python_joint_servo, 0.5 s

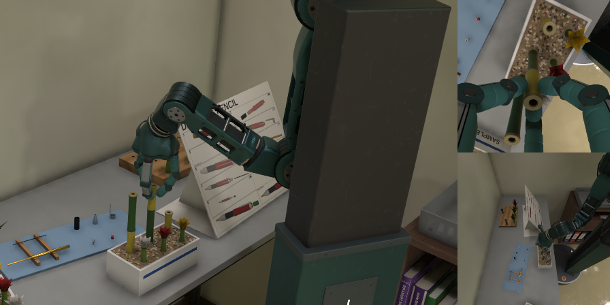R joints -67 -6 129 -29 -93 -141, 239 246 196, 0 0 -100, -95 -33 0, 14, tips 0 -16 152, 12 7 152, -13 8 152. Torso joints 802. Base. Camera -1099 755 988, 80 -41 -43, -41 -91 10
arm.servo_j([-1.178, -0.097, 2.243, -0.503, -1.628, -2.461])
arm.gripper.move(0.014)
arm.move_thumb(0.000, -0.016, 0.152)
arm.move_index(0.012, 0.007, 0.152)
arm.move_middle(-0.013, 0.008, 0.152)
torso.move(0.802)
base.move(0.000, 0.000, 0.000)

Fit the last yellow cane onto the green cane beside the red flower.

arm.servo_j([-1.178, -0.097, 2.244, -0.503, -1.628, -2.461])
arm.gripper.move(0.017)
arm.move_thumb(0.000, -0.017, 0.152)
arm.move_index(0.013, 0.007, 0.152)
arm.move_middle(-0.014, 0.008, 0.152)
